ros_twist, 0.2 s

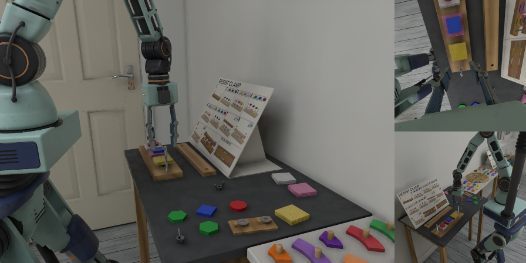R 332 196 110, 1 0 -100, 95 32 1, 54. Base. Camera 355 -714 386, 9 96 -26, 99 -10 -3

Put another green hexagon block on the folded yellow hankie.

twist: {linear: {x: 0.044, y: -0.238, z: 0.029}, angular: {x: 0.00, y: 0.02, z: 0.19}}
gripper: {position: 0.054}
cmd_vel: {linear: {x: 0.000, y: 0.000}, angular: {z: 0.00}}
